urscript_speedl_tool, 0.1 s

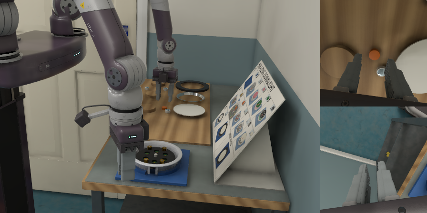R -59 415 674, 1 100 0, -36 0 93, 17. L 35 494 1387, 0 100 -1, 97 0 -25, 40. Base. Camera 553, 1 36 93, 100 -4 0

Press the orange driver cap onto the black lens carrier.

speedl(in_tool([0.001, -0.003, 0.002, 0.00, 0.00, 0.00]), a=5) # right
rq_move(209) # right
speedl(in_tool([0.006, 0.001, -0.002, 0.00, 0.00, 0.00]), a=5) # left
rq_move(147) # left
set_base([0.000, 0.000, 0.00])
